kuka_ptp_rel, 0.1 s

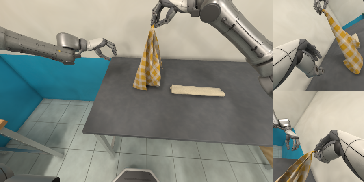R joints 68 51 -35 110 74 -51 16, 699 -54 1220, 31 45 -84, 49 68 55, 0, tips 18 46 133, 25 61 135, 6 62 135, -11 56 131. L joints 101 66 -128 97 57 30 41, 732 191 1034, 27 -47 -84, -43 72 -54, 33, tips 15 -26 134, 25 -75 135, 6 -75 135, -11 -76 131. Torso joints 690. Base. Head 3 48. Camera 135 5 1387, 67 4 -74, 5 -100 0

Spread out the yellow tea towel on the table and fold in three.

R: PTP_REL {A1 0.75, A2 0.49, A3 0.88, A4 -0.11, A5 2.60, A6 -0.42, A7 -1.41}
L: PTP_REL {A1 -0.73, A2 0.41, A3 0.77, A4 -1.19, A5 -3.57, A6 2.52, A7 2.22}
L: GRIP(32.5)
